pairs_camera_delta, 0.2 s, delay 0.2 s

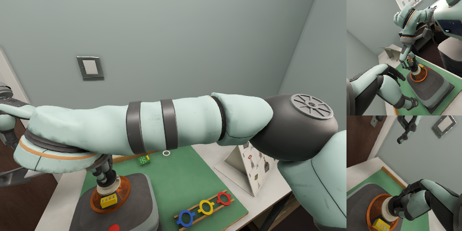R -179 150 303, -3 91 41, -29 -40 87, 22, tips 12 22 104, 20 56 105, 5 57 105. L -324 67 272, 4 97 25, -96 11 -27, 33, tips 13 -8 104, 12 -71 105, 5 -37 62. Base. Head -2 7. Camera 1264, 1 -91 -41

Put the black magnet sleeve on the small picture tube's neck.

R: position x=+0 y=+0 z=+0 grip=+7 thumb thumb_x=+0 thumb_y=-3 thumb_z=+0 index index_x=+0 index_y=+4 index_z=+0 middle middle_x=+0 middle_y=+3 middle_z=+0 | L: position x=+0 y=+0 z=+0 grip=+1 thumb thumb_x=+0 thumb_y=+1 thumb_z=+0 index index_x=+0 index_y=+0 index_z=+0 middle middle_x=+0 middle_y=+0 middle_z=+0 | base forward=+0 left=+0 turn_left=+0.0 | head pan=+0.0 tilt=+0.1
